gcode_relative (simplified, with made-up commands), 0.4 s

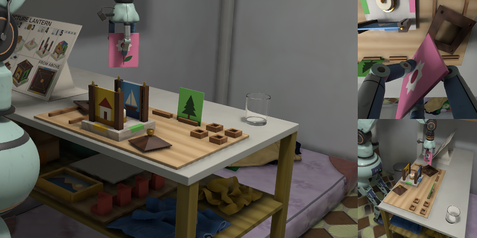R 513 94 1003, 0 0 -100, 53 85 0, 0, tips 0 -9 145, 5 3 145, -5 3 145. Base. Camera -636 -1018 1298, 76 58 -30, 62 -78 4

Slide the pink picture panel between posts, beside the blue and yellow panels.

G91 G1 X-49.1 Y-12.5 Z-0.3 A0.1 B-0.2 C15.9 S41.8
